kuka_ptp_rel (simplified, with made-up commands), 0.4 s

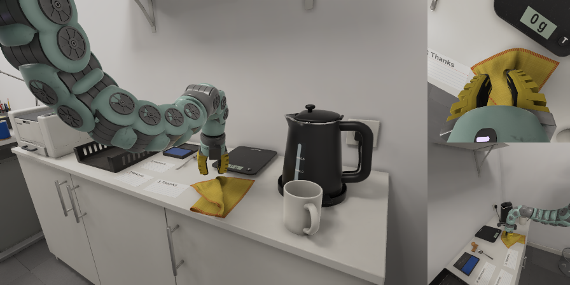R joints -13 8 21 21 49 -33 -29, 634 -4 60, 14 18 -97, 64 -77 -5, 29. Torso joints 610. Camera 69 -407 380, 78 54 -32, 55 -83 -7

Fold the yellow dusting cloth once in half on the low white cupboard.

PTP_REL {A1 -7.34, A2 -0.81, A3 -0.28, A4 0.20, A5 -3.84, A6 -0.44, A7 -10.73}
GRIP(27.0)
